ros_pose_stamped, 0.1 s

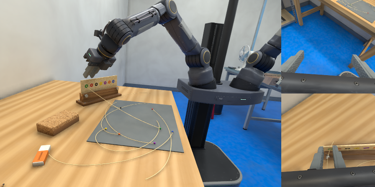R 293 -770 932, -36 -54 -76, -74 66 -12, 20. L 408 76 937, 32 -73 -60, -88 -46 10, 110. Camera 963 -636 1077, -94 12 -31, 11 99 7
right_pose: {position: {x: 0.2932, y: -0.7696, z: 0.9320}, orientation: {x: 0.364, y: -0.865, z: 0.190, w: 0.287}}
right_gripper: {position: 0.0200}
left_pose: {position: {x: 0.4077, y: 0.0765, z: 0.9374}, orientation: {x: 0.776, y: -0.446, z: 0.356, w: 0.267}}
left_gripper: {position: 0.1100}

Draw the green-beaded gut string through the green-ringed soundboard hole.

right_pose: {position: {x: 0.2784, y: -0.7838, z: 0.9347}, orientation: {x: 0.360, y: -0.890, z: 0.185, w: 0.213}}
left_pose: {position: {x: 0.4077, y: 0.0763, z: 0.9374}, orientation: {x: 0.776, y: -0.446, z: 0.357, w: 0.267}}
